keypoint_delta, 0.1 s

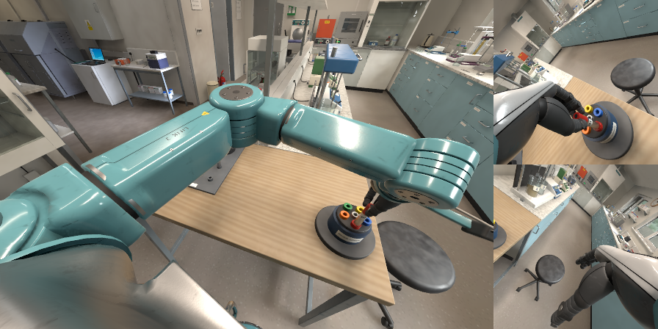R 550 200 -18, 0 100 0, 56 0 83, 96, tips 15 -12 123, 21 106 124, 4 106 125. L 294 341 228, -1 100 2, -58 1 -82, 9, tips 16 -34 125, 25 -58 126, 6 -59 125. Base. Head 34 42. Camera 515, 0 67 75, 100 0 0

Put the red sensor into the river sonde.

R500500500 L500493500497500496503499504t500501500i500498500m500498500 E500500
